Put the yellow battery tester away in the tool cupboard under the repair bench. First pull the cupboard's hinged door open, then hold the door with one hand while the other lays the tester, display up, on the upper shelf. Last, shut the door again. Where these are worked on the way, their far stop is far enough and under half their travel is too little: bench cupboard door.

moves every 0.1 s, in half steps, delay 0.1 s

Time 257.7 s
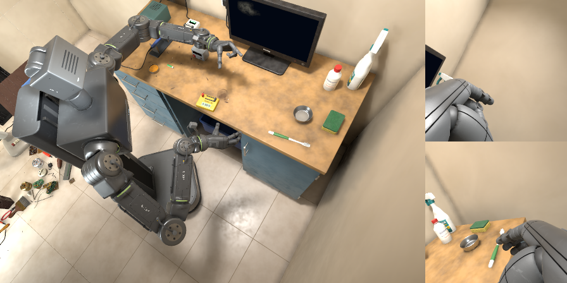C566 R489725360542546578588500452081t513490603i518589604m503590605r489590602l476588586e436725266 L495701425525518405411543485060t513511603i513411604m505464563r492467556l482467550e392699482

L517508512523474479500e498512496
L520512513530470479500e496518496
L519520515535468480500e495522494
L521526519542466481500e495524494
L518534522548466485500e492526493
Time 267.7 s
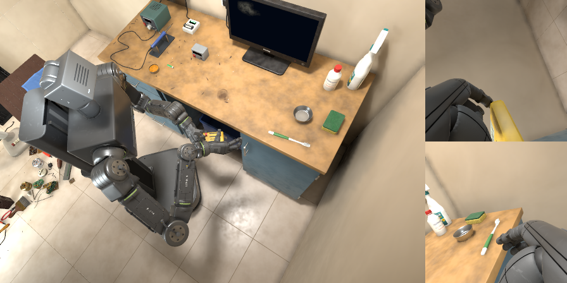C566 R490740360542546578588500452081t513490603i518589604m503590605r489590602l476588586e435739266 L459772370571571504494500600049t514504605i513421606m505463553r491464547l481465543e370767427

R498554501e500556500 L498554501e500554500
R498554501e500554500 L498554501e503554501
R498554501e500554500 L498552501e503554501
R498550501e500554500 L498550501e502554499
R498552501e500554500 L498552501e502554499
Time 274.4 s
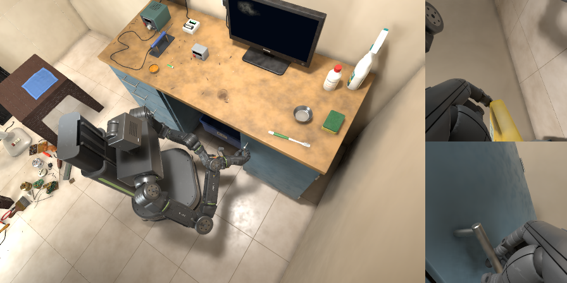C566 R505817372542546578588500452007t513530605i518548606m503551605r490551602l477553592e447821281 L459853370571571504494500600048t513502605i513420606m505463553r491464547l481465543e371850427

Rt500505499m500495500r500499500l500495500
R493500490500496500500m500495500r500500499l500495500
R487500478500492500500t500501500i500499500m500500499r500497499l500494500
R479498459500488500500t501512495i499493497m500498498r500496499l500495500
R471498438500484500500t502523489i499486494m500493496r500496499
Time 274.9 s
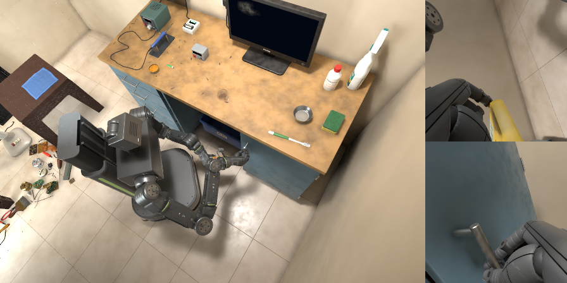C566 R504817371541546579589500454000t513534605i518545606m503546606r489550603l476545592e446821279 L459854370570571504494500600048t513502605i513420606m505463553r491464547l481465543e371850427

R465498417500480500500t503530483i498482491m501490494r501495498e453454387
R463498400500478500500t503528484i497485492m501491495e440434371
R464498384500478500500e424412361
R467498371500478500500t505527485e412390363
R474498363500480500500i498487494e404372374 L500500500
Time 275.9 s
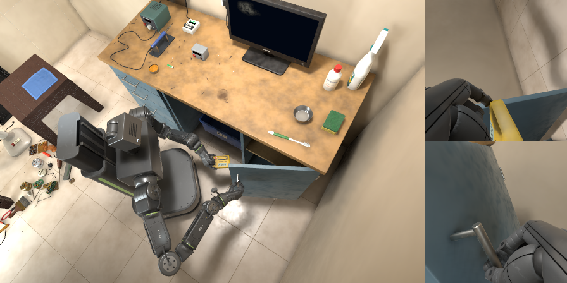C566 R494817324519545587598499479000t511537603i518541604m504544604r489549603l476541592e415778235 L462850370571571504494500600048t513502605i513420606m505463553r491464547l481465543e377850427

R523500363496480502500t507526485 L599434497499486498500e631470513
R530500362498478501500r500495498 L616440491501476497500e638458507
R540500364498474501500t507524486 L616468482500466496500e619458497
R548500367500472500500t507523487i498486493r500495498 L606496476500458496500e592464483
R555500372498474501500 L581520475500460496500e561476474
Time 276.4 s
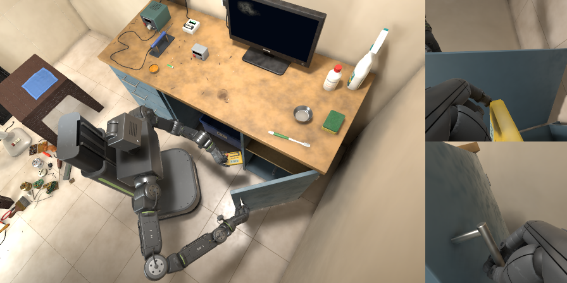C566 R499816299507545589600499493000t511540602i518540604m504544604r489548602l476542592e410771233 L481840369570571513483499598048t513502605i513420606m505463553r491464547l481465543e399844428

R561500376498476501500t508523487l501499500 L557530476500466496500e539484476
R565500385498482501500l501498499 L530524485500478496500e521492483
R569500392499488503500r501494498
R570500403499496503500i499484492
R570500412499504503500l501499500
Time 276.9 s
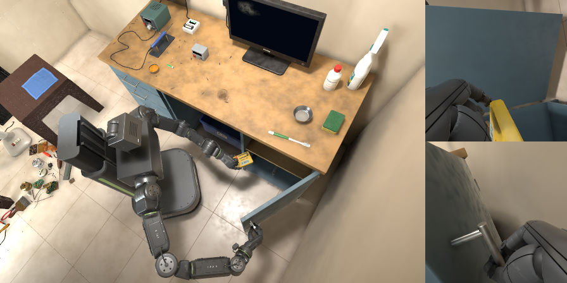C566 R512816274492546589600499510000t511540602i517542605m504544604r489548603l476541592e420782237 L493844366567569528462500592048t513502605i513420606m505463553r491464547l481465543e408840424

R570500421498512501500t509522488r501493497
R570500429500518500500i498483491r501492496
R562500440500522500500
R554500451500524500500
R543500461498522501500
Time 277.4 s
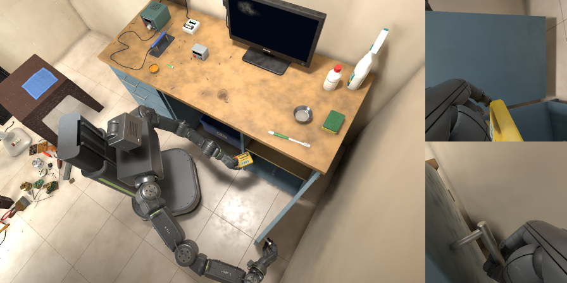C566 R527817259497545589600500503000t512541602i518542605m504544604r489549603l476540592e438791248 L493845366567569528462500592048t513502605i513420606m505463553r491464547l481465543e407841424

R533500468498520501500
R520500477t508520489 Lt503465498
R508500485500510500500
hold
hold
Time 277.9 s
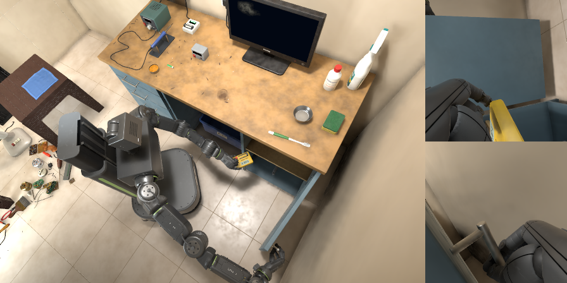C566 R534817254507546589600500493000t512541602i518542605m504544604r489548603l476540592e447789256 L493845366567569528462500592048t514502605i513420606m505463553r491464547l481465543e407841424

Rt509520489i497483491
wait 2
Rl502499499 L500498500
hold
L500496500
L500496500t501464498
hold
Ri497482490
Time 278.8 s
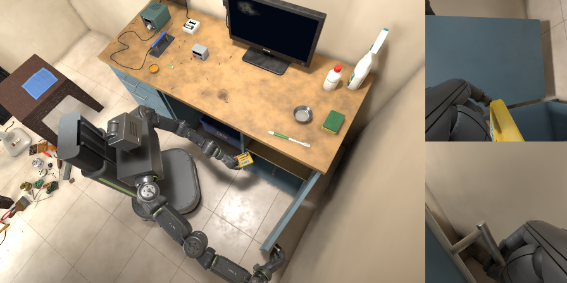C566 R534817254507545589600500492000t512541602i519542605m504544604r490548603l476541591e446789256 L493844366567569528462500592048t514502605i513420606m505463553r491464547l481465543e408840424

Rl503499499
hold
Rt510519489 L504502498500496500500
L513506496500488500500e511496486
Rr501492496 L526510498500478500500t500464498e520492481
Rt510519490 L539508507500468500500e528488475
L551508517500462500500
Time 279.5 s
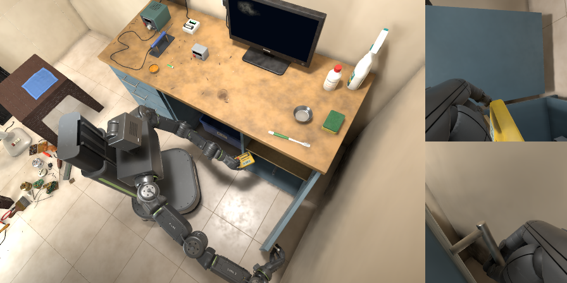C566 R534817254507545589600500492000t512541602i518542605m504544604r490548603l476541591e446789256 L496846366564569533454500589048t513502605i513420606m505463553r491464547l481465543e409840422

L562506525500456500500
L569506531502452499500e539476456
L571504534502450499500e551462468
L572504538501450497500e563450482
L574504541501450497500e568440488
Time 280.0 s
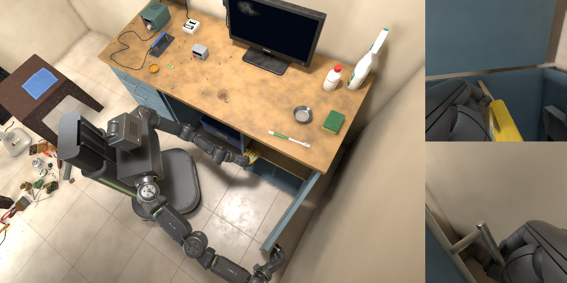C566 R534817254507545589600500492000t512540602i518542605m504544604r490548603l476541591e446789255 L509848372550569552428499570048t513502605i513420606m505463553r491464547l481465543e417836414

Rt511519489 L574504546499452498500e570432488
L571504549499456498500e567428487
R495498494t511519490 L566508552499462498500e559430488
L555512553500470500500e547440492
L541516547500478500500e534454496
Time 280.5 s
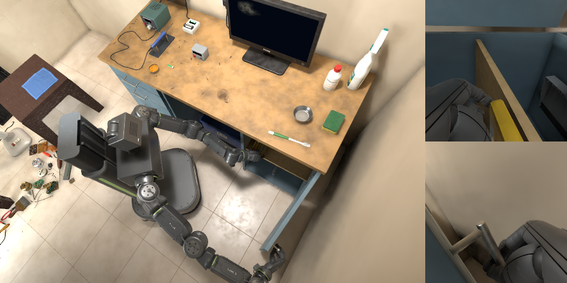C566 R534817254507545589600500492000t512540602i518542605m504544604r490548603l476541591e446789256 L523850382532569565410500544048t513502605i513420606m505463553r491464547l481465543e430823412

L526516534e521470501
L512514521e510484502
Ri498481490 Le505494502
Rl502500500
Rr500491496l501501500
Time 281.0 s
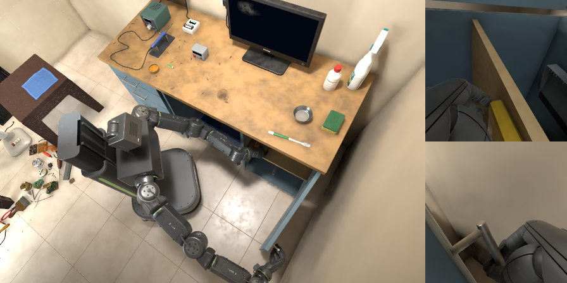C566 R534817254507545589600500492000t512540603i518542605m504543604r490548603l477540591e446789255 L528853387527569567407500537048t512502605i513419606m505463553r491464547l481465543e435816412

Rm500494497
hold
Rl500502501 Lt500488502i500507502
Rt511520489 Lt498508498i500495499
Lt498505499i500494499
Rl499502501 Lt498504499i500492497
Lt499503499i501494498
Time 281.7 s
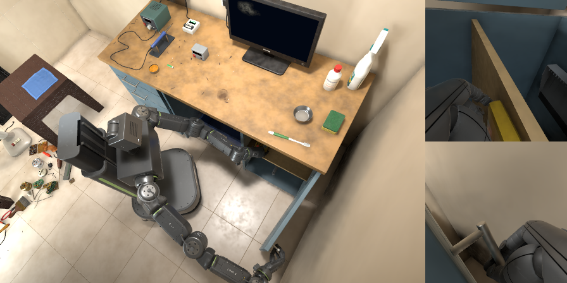C566 R534817254507545589600500492000t512540603i517543605m504543604r489548603l477540590e446789255 L528853387527569567407500537057t510507604i512412604m505463553r491464547l481465543e435817412

Li500497499
Rl499501501 L498498501i502500500
Ri498479489 Li503499500
Rr502490495 Lt499501500i504499500
Rl499500500 Li503499500
Li502500500
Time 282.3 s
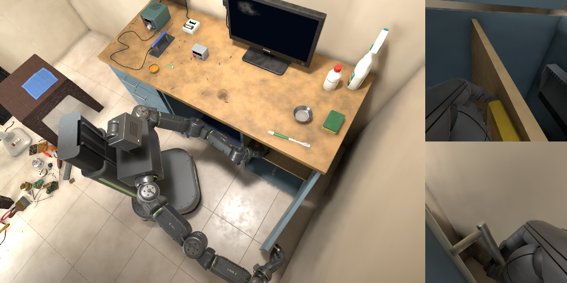C566 R534817254507545589600500492000t512540603i518542605m504543604r489548603l476540591e446789255 L528853387527569567407500537062t510510603i515407603m505463553r491464547l481465543e435817412

Li502500500
Rr500491495l502500500
hold
hold
L496490491e506490499
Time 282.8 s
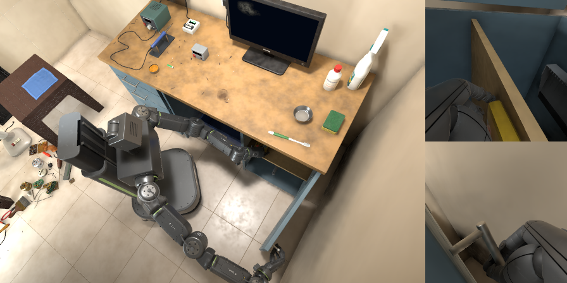C566 R534817254507545589600500492000t512540603i518542605m504543604r489548603l476540591e446789255 L528853387527569567407500537061t509510603i518410604m505463553r491464547l481465543e435817412

L490480480e510482502
Ri497479488 L479472463499506498500e513478512
L468470449500516500500e512478523
L453478441500528500500e506486539
R493498495 L442484437500540500500e498498550
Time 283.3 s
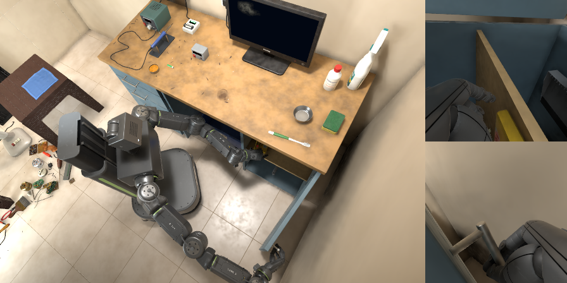C566 R534817254507545589600500492000t512540603i518541605m504543604r489548603l476540591e446789255 L524849381531569566409500542061t509510603i518410604m505463553r491464547l481465543e436814414

R485498501498496501500 L432492440500552500500
R475498508498490501500 L424496446500558500500
R462498517498484501500 L408502454501562502500
R449498528499480498500l502500500 L389506461499560503500
R437498540499478498500 L372510472498548501500
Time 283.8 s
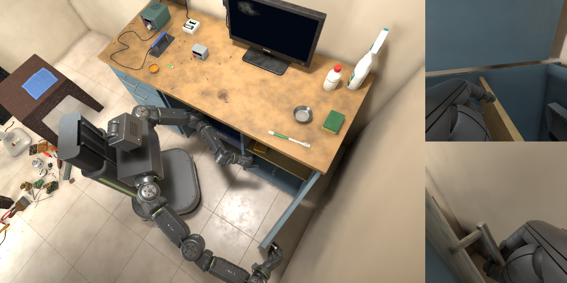C566 R531817256501546589600500498000t512540603i518541605m504543604r489548603l476540591e443790253 L510848369553569550431500572061t509510603i518410604m505463553r491464547l481465543e434815427

R427498552500478500500 L361514482498534501500
R424498562498484501500 L363516490500522500500
R420498573498488501500 L375516495500514500500
R420498582500496500500 L396516494500512500500
R422498590500502500500 L420516491501514502500
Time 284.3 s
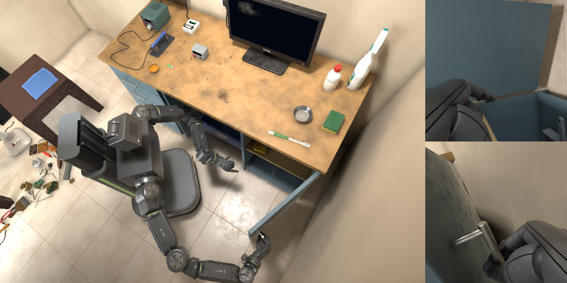C566 R517817268490546588599500511000t512540603i518541605m504543604r489548602l476539591e427789241 L484851365562569538448500585061t509510603i518410604m505463553r491464547l481465543e424822440

R425498600500510500500r501492496l501501500 L449510492
R426498608501518502500
R430498615501524502500
R435500620501526502500 L496500500
R442500625499528503500
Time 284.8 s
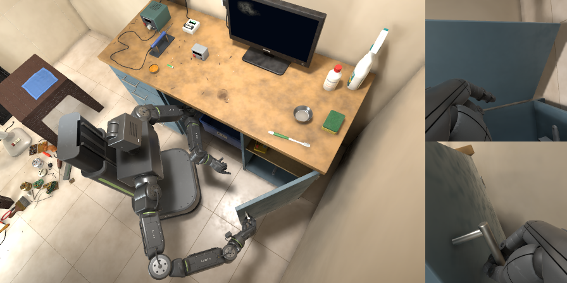C566 R503816289500546589600499501000t512540603i518540604m504543604r489547602l475538590e413774234 L476853364564569535453499588061t509510603i518410604m505463553r491464547l481465543e420825442

R449500626499526503500
R460500621501522502500
R469500612501518502500
R477500610501516502500l501502501
R481500614501516502500
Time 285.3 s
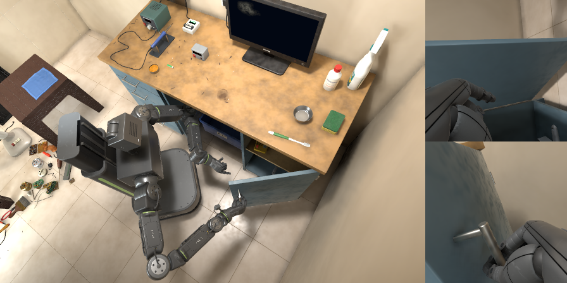C566 R495817314515546588599499484000t512540603i518540604m504543604r489547601l476538590e412772234 L475853364563569535453499588061t509510603i518410604m505463553r491464547l481465543e420825442

R488500624501514502500
R494500632501514502500
R503500637502514499500e581652578 L501500502
R513500639502514499500e591642602
R524500638502516499500l500503502
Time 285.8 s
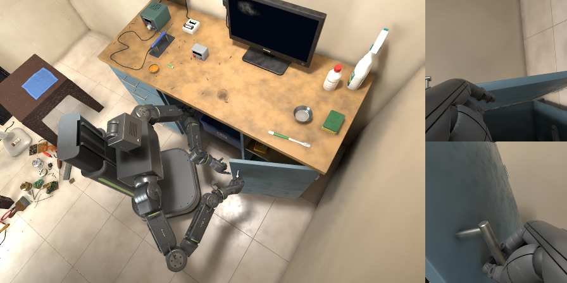C566 R495817339524547585596500473000t512540603i518539604m504543604r489547601l476537590e423796241 L476853364563569535453499588061t509510603i518410604m505463553r491464547l481465543e420825442

R532500636502518499500r501494497
R538498626502520499500 L498498501
R541498614502520499500t512521488l499504502e568568641
R539498597502520499500e554546623
R537498578502518499500
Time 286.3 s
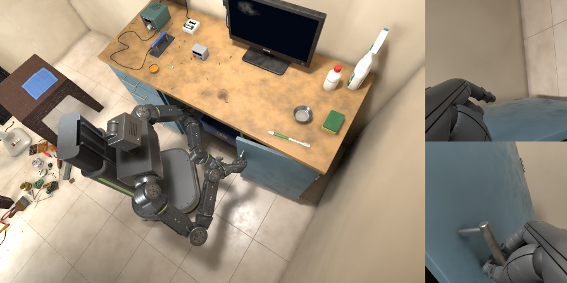C566 R502817367536547581592500460000t512540603i518539604m504543604r489546601l476536589e443820273 L476853364563569535453499588061t509510603i518410604m505463553r491464547l481465543e420825442

R529498557502514499500
R520498539502512499500
hold
R502498504
R502500499
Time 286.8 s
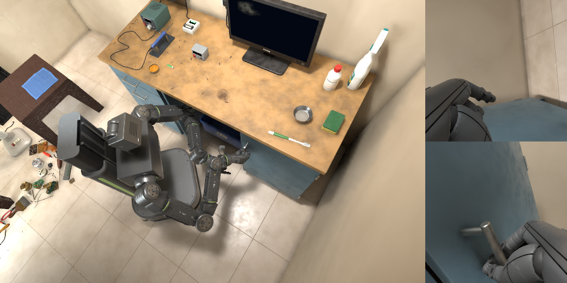C566 R506817375541547578588501453000t512540602i518539604m504543604r489546601l475536589e447823284 L476853364563569535453499588061t509510603i518410604m505463553r491464547l481465543e420825442

hold
Ri498482489
Rr501495498
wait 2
Rt507511496i499491496m500497499r500498499l500502501
Rt501500500i501500500m500499500r499500500l499500500
Rt501499500i500501500m500501500r500501500l500501500
Rt501499499i501501499m500501499r500502500l499502500
Rt501499499i500501499m500502499r500502500l500502500
Rt501498500i500501499m500503499r500503500l500503501
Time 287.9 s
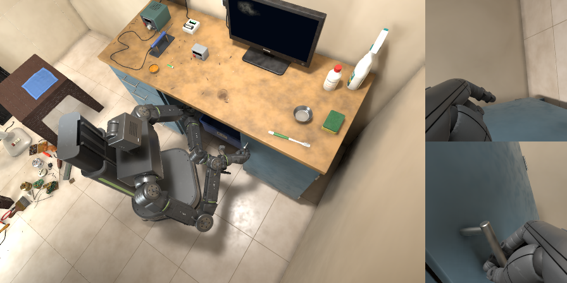C566 R506817375542546578588501453000t510538603i518542605m503545604r489548601l475537589e447823284 L475853364563569535453499588061t509510603i518410604m505463553r491464547l481465543e420825442

Rt501490501i500510501m500507500r500508500l499514502
Rt502483502i501515501m500512501r500513501l503527502
Rt502483502i500515501m500512502r500512501l505529502
Rr501506501l505520501
Ri499505500r501501500l502504500
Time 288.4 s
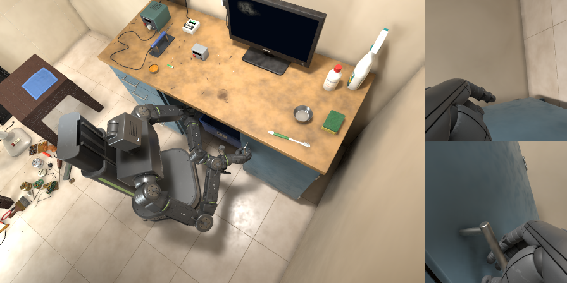C566 R506817375542546578588501453023t512522604i518557605m503558605r489561602l477563591e447823284 L476853364563569535453499588061t509510603i518410604m505463553r491464547l481465543e420825442

Rm500502500l499498501
Rt500499500l499497501
hold
hold
hold
R488498486t500499500
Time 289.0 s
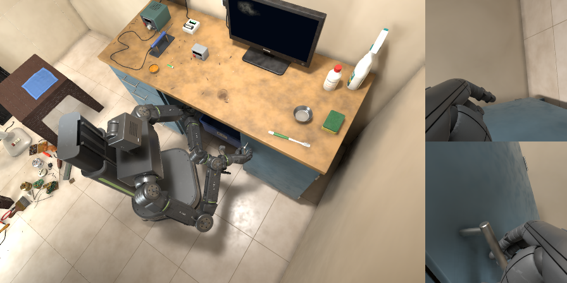C566 R506817375542546578588500453029t512519604i518561605m503561605r490561602l477563592e447823284 L476853364563569535453499588061t509510603i518410604m505463553r491464547l481465543e420825442

R478500469
R462504454
R451510446e465498439
R440516447e460498437
R435520454e457500441
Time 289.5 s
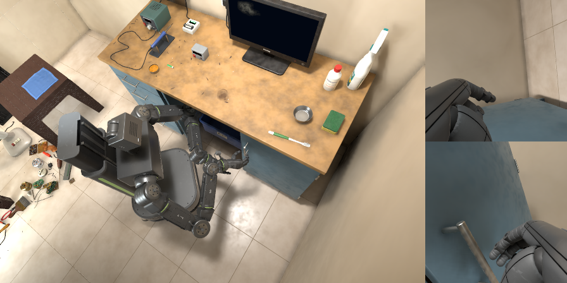C566 R500818367542546578588500453030t512518604i518561605m503561605r490561602l477563592e443823277 L476853364563569535453500588061t509510603i518410604m505463553r491464547l481465543e420825442

R437520464
R445520476
R463514485
hold
hold
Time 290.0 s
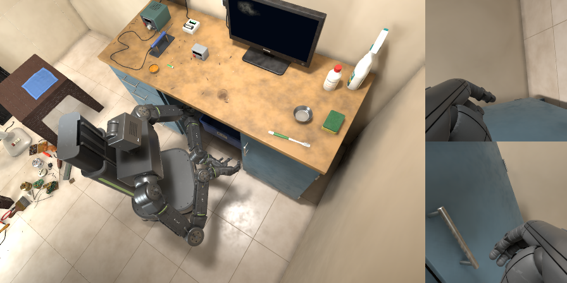C566 R490822361542546578588500453030t512518604i518561605m503561605r490561602l477563592e435824268 L476853364563569535453499588061t509510603i518410604m505463553r491464547l481465543e420825442

hold
hold
R498498501
hold
hold
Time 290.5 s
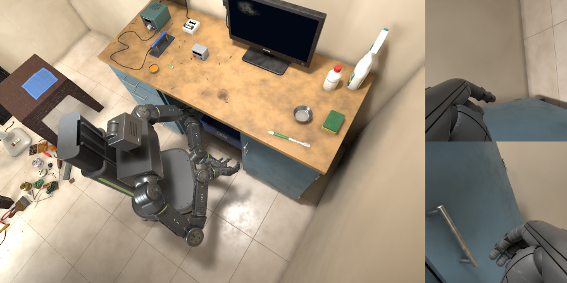C566 R489822360542546578588500453030t512518604i518561605m503561605r490561602l477563592e434824267 L476853364563569535453499588061t509510603i518410604m505463553r491464547l481465543e420825442

hold
hold
hold
hold
hold
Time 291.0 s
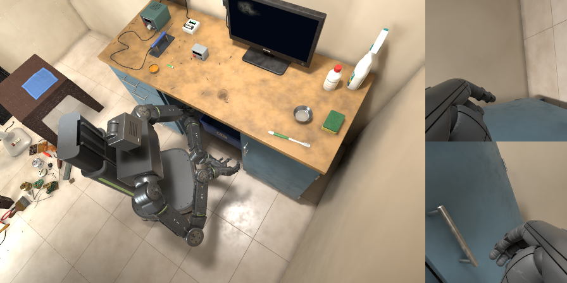C566 R489822361542546578588500453030t512518604i518561605m503561605r490561602l477563592e434824267 L476853364563569535453499588061t509510603i518410604m505463553r491464547l481465543e420825442

done
